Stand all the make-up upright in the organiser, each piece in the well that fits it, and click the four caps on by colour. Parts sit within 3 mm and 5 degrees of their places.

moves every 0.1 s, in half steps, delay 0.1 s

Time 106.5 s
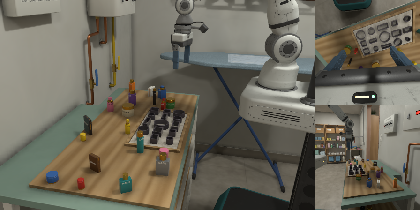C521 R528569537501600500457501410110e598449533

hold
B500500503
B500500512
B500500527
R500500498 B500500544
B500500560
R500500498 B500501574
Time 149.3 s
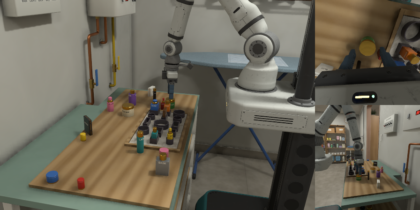C521 R521618578500600500505500400060e547470562

hold
hold
R500508500
R500516500500500498500
R500526500
R500530500
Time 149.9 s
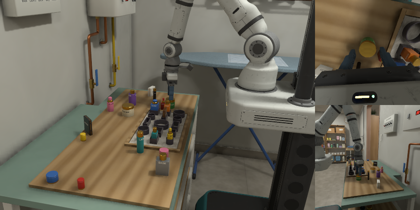C521 R521620578501600500504500400060e546472563

R502528500
R500520500500498500482
R500512500
R500506500
hold
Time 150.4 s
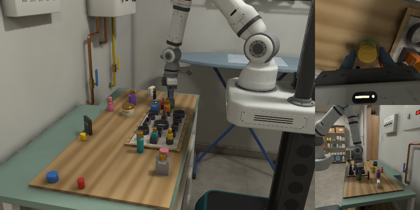C521 R521625578501600500505500400054e542476565

hold
hold
hold
R500484500
R501464496
R505434485
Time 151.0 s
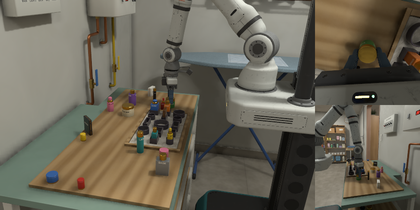C521 R521624578501600500505500400044e542476565

R509416467
R516418439
R523436415
R527464400
R529488396
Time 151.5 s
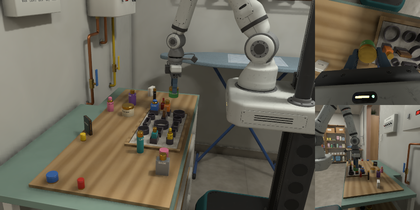C521 R525606565501600501505500400044e554461552

R525520407
R519544428
R512552459
R504544483
R501526496
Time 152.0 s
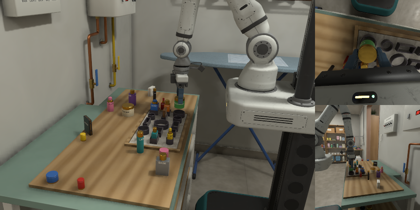C521 R530613547501600500505500400044e549462542

hold
hold
hold
R500508500
R500518500
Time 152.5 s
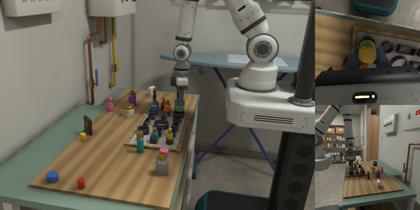C521 R530616547501600500505500400044e546465542

R500528500
R500532500
R500528500
R500522500500502500510
hold
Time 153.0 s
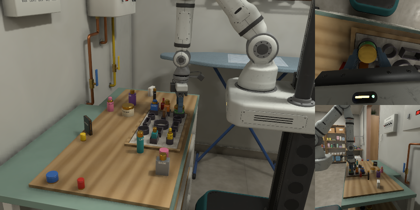C521 R530622547501600500505500400044e539470544

R502504500500500500500
hold
hold
hold
hold
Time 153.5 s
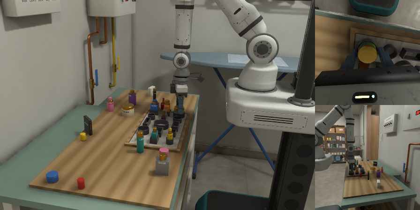C521 R530623547501600500505500400054e538472545

hold
R500486500
R500470500
R498438500
R497416505
R483424516500504500500
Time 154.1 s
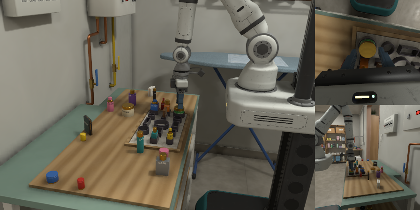C521 R530615547501600500505500400054e544466543

R468452531500508500475
R443476557500512500500
R429488579500516500500
R426490592500518500500
R427490598500518500500
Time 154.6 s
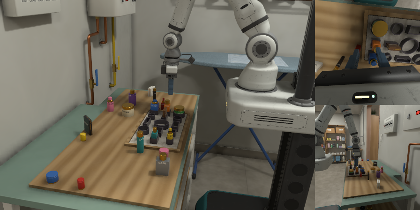C521 R518606560501600500495500400036e553460545

R436488602500518502500
R445488604500518502500
R456494591502516502500
R469504572502512500500
R483520543
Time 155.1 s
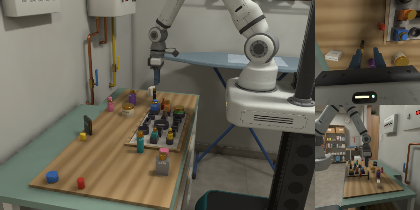C521 R503604584500600500481500402029e549467557

R492530520500504502500
R499524504
R500510500
hold
hold
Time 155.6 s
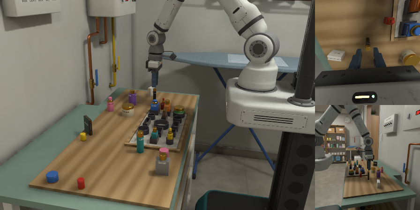C521 R502608588500600500478500402029e546471561

hold
R500514498500498498500
R500532498
R500550500
R500556500
R502548500
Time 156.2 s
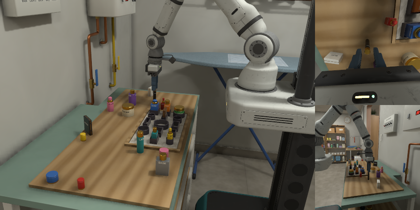C521 R502614588501600500479500402029e542475563

R500534500500500500482
R500518500
R500508500
hold
hold
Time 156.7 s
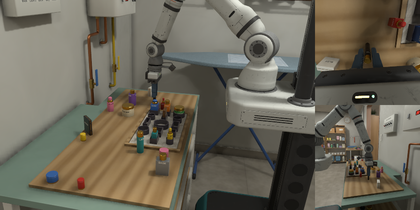C521 R502622588501600500479500402015e538480566

hold
R500482500
R502462498
R499432486
R495412466
R489412439
